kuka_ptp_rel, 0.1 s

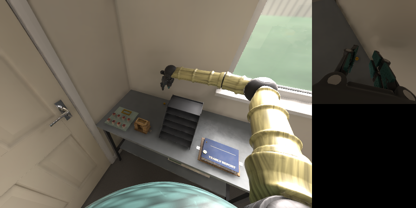R joints 88 44 83 87 65 61 42, 961 -260 214, 51 -1 -86, 14 -99 10, 42. Torso joints 693. Base. Head -11 43. Camera 131 -17 807, 72 -14 -68, -19 -98 0

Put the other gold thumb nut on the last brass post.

PTP_REL {A1 -0.34, A2 -0.86, A3 -0.65, A4 -1.83, A5 2.69, A6 0.49, A7 -4.29}
